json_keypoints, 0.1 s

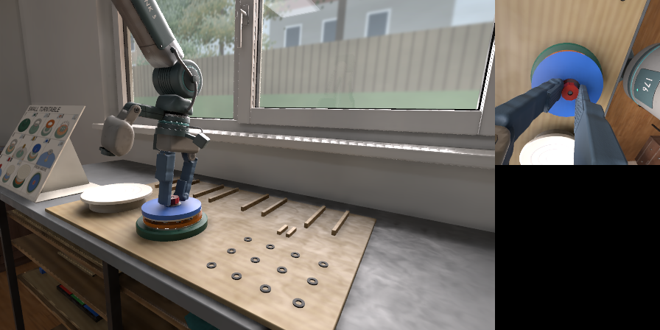R 459 -93 73, -14 5 -99, -93 34 14, 25. Camera 14 -411 251, 94 30 -19, 31 -95 3
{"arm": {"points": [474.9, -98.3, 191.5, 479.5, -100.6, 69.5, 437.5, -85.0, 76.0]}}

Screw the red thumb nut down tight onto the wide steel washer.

{"arm": {"points": [472.8, -101.7, 192.2, 472.1, -101.6, 71.0, 450.8, -75.5, 75.9]}}
